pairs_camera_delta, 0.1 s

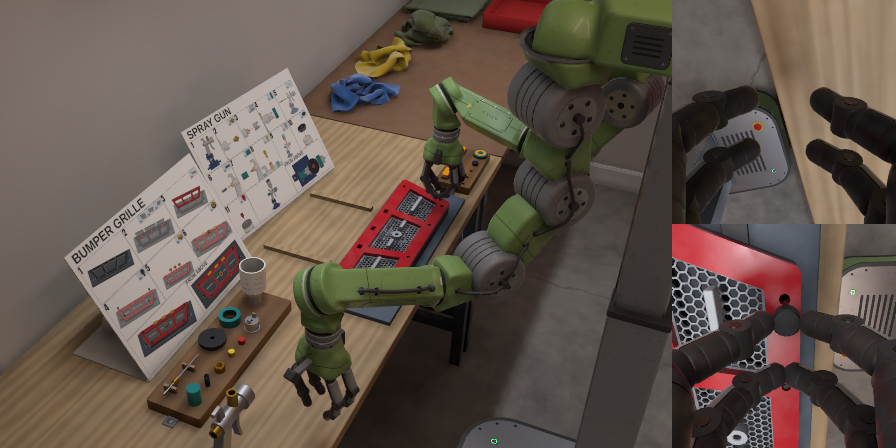R 256 -81 2027, 1 81 58, 91 24 -35, 13, tips 19 -13 147, 18 17 146, -18 6 146, -18 -6 146. L -21 308 1450, 0 81 58, -76 -37 53, 29, tips 18 23 146, 18 -23 146, -18 -23 146, -18 23 146. Base. Camera 1209, 0 -81 -58

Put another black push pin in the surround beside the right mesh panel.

R: position x=+0 y=+3 z=+2 rotation rx=+0.0 ry=+0.0 rz=+0.0 grip=-13 thumb thumb_x=+0 thumb_y=+5 thumb_z=-3 index index_x=+0 index_y=-8 index_z=-3 middle middle_x=+0 middle_y=-6 middle_z=-3 ring ring_x=+0 ring_y=+6 ring_z=-3 | L: position x=+0 y=+0 z=+0 grip=+1 thumb thumb_x=+0 thumb_y=+0 thumb_z=+0 index index_x=+0 index_y=-1 index_z=+0 middle middle_x=+0 middle_y=-1 middle_z=+0 ring ring_x=+0 ring_y=+1 ring_z=+0 | base forward=+0 left=+0 turn_left=+0.0
